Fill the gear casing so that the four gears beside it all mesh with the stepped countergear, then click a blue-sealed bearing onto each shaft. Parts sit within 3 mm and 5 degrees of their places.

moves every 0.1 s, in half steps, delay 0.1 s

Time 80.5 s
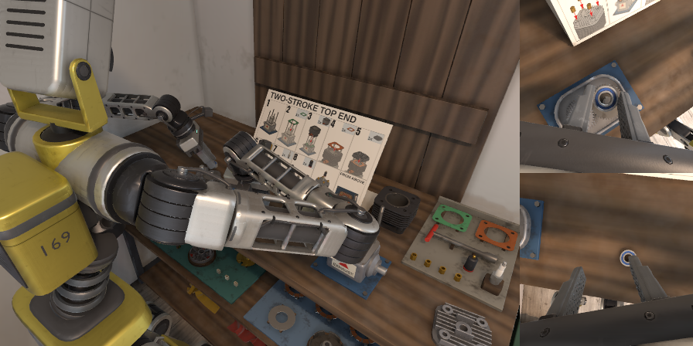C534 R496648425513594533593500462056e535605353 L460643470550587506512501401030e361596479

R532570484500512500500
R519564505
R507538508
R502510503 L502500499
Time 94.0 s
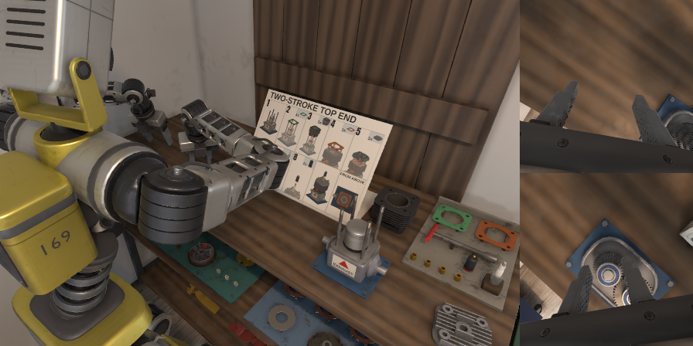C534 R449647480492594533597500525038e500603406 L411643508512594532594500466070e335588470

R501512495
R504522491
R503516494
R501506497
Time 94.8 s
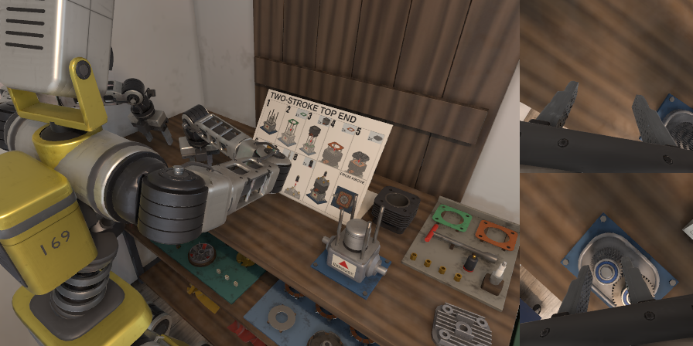C534 R450650478492594534597500525038e501604405 L411643508512594532594500466070e335588470

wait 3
R500496500
R500492500
hold
hold
R500496500
R500500500501500502510
R500500500501500502509
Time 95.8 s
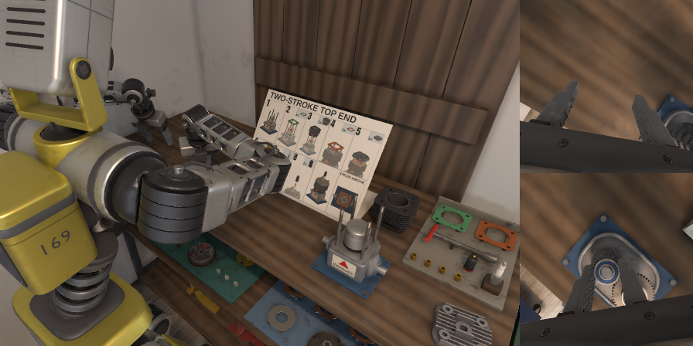C534 R450650478492594533597500525030e501604405 L411643508512594532594500466070e335588470

hold
R500504500
R502498499500500500531
R506466494
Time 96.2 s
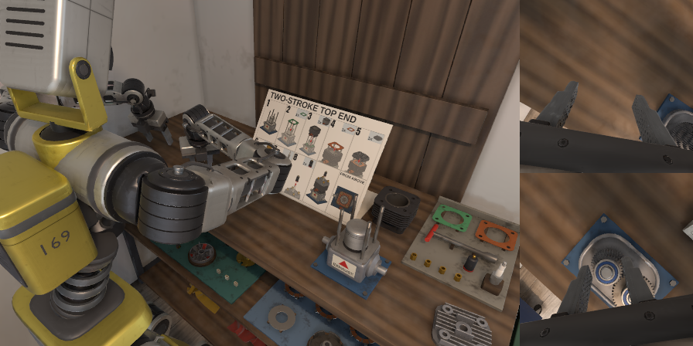C534 R450650478491594534597500525040e502604405 L411643508512594532594500466070e335588470

R512432489
R526416478
R541416467
R542422464
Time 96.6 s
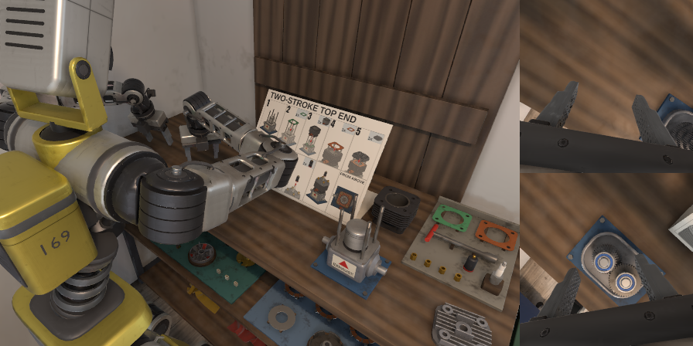C534 R454635475491593534597500525070e509597403 L411643508512594532594500466070e335588470

R535432468
R521460484
hold
R500500500
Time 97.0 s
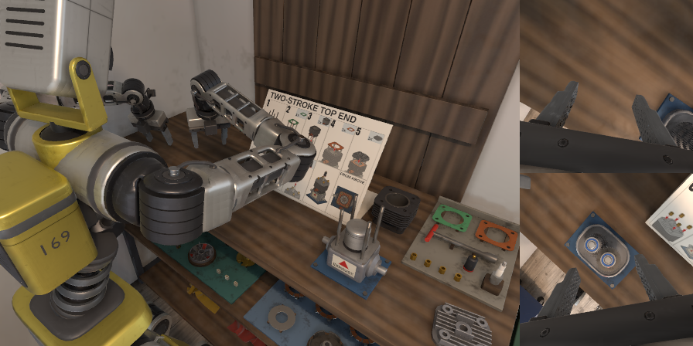C534 R460623469491593534597500525070e513593401 L411643508512594532594500466070e335588470

hold
hold
hold
hold
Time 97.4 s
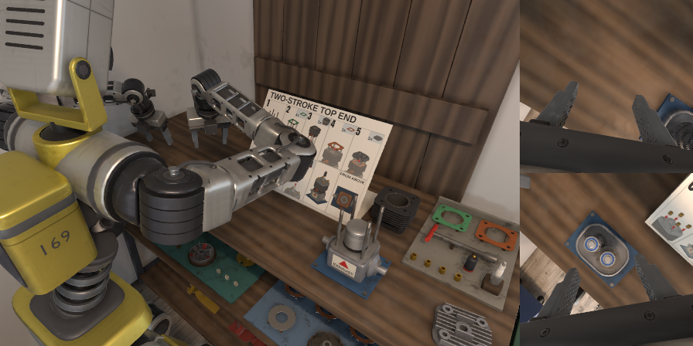C534 R460623469491594534597500525070e513593401 L411643508512594532594500466070e335588470

hold
hold
hold
hold
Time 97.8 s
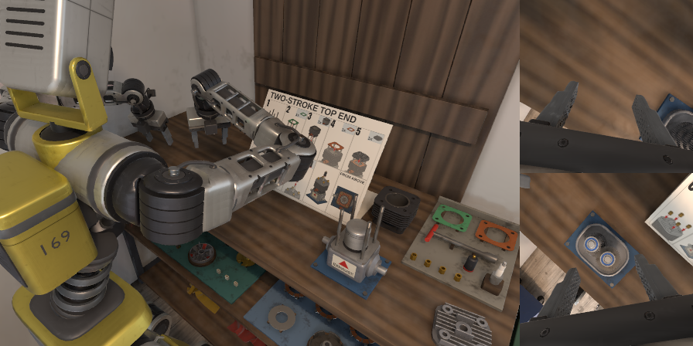C534 R460623469491594534597500525070e513593401 L411643508512594532594500466070e335588470

done
